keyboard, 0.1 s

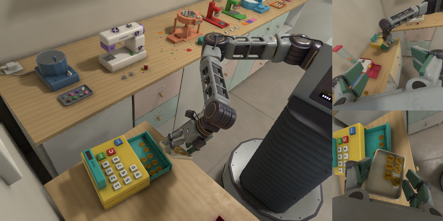R 104 689 482, -44 89 8, 88 41 23, 89. L 542 435 325, -84 47 29, 33 1 94, 112. Camera 818, 6 72 70, 100 -8 0

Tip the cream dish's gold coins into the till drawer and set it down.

R> a10 r4 w3 k3 e3 l1 x9
